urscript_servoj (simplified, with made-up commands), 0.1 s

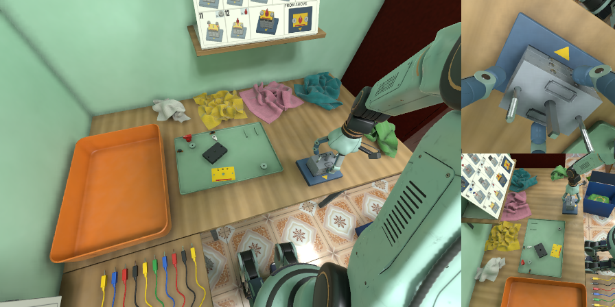R joints 32 14 118 8 40 -133, 334 -217 75, 0 -1 -100, -9 100 -1, 77, tips 0 -45 147, 40 24 147, -41 24 147. Torso joints 196. Base. Camera 47 197 633, 55 -10 -83, -18 -98 0
servoj([0.5519, 0.2450, 2.0535, 0.1406, 0.6897, -2.3158])
rq_move(118)
set_thumb([0.000, -0.045, 0.147])
set_index([0.040, 0.024, 0.147])
set_middle([-0.041, 0.024, 0.147])
set_torso([0.196])
set_base([0.000, 0.000, 0.0000])

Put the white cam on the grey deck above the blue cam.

servoj([0.5530, 0.2346, 2.0510, 0.1386, 0.7022, -2.3141])
rq_move(119)
set_thumb([0.000, -0.046, 0.147])
set_index([0.039, 0.023, 0.147])
set_middle([-0.039, 0.023, 0.147])
